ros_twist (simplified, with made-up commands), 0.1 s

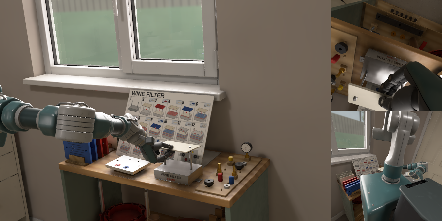R 605 -299 129, 99 9 -15, -16 8 -98, 0, tips 15 39 125, 24 52 126, 6 54 125, -10 43 56, -22 41 51. Base. Camera -225 -1524 701, 54 80 -27, 82 -57 -7

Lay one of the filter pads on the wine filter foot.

twist: {linear: {x: 0.000, y: 0.000, z: 0.000}, angular: {x: 0.00, y: 0.00, z: 0.00}}
gripper: {position: 0.000}
thumb: {thumb_x: 0.000, thumb_y: 0.000, thumb_z: 0.000}
index: {index_x: 0.000, index_y: 0.000, index_z: 0.000}
middle: {middle_x: 0.000, middle_y: 0.000, middle_z: 0.000}
ring: {ring_x: 0.000, ring_y: 0.000, ring_z: 0.000}
little: {little_x: 0.000, little_y: 0.000, little_z: 0.000}
cmd_vel: {linear: {x: 0.000, y: 0.000}, angular: {z: 0.00}}
